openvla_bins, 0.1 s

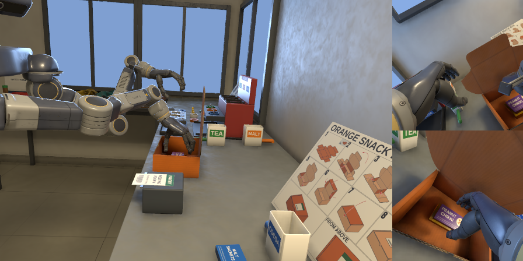R -72 74 1123, -6 97 25, 100 6 1, 79, tips 15 0 125, 21 94 125, 4 94 126, -13 94 122, -28 94 107. L -97 -171 1243, 48 88 -5, -85 47 22, 62, tips 15 -8 125, 21 -86 126, 4 -86 126, -12 -86 121, -27 -88 109. Base. Camera 1204, 6 -97 -25

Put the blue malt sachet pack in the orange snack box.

128 118 117 128 127 128 209 128 128 128 128 128 128 128 128 128 128 128 128 128 128 128 128 128 128 128 128 128 166 128 128 128 128 128 128 128 128 128 128 128 128 128 128 128 128 128 128
